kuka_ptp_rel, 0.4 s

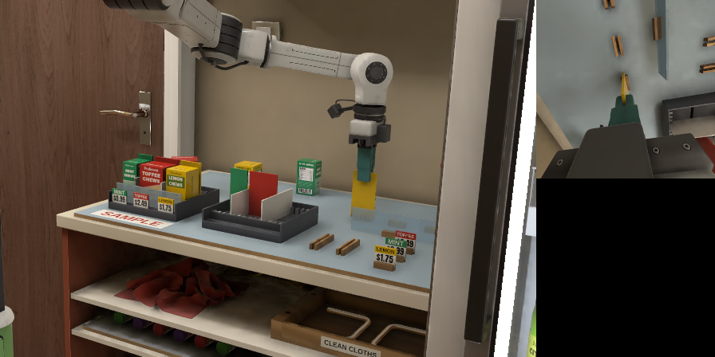R joints -19 74 93 71 -75 -81 36, 850 -199 111, 0 0 -100, -100 0 0, 3. Torso joints 558. Base. Camera -579 -747 436, 85 47 -22, 49 -87 4

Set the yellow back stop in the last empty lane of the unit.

PTP_REL {A1 -4.61, A2 4.10, A3 -1.58, A4 10.18, A5 -2.67, A6 -4.71, A7 -4.60}
GRIP(0.0)
SET_torso({t1 -1.8})
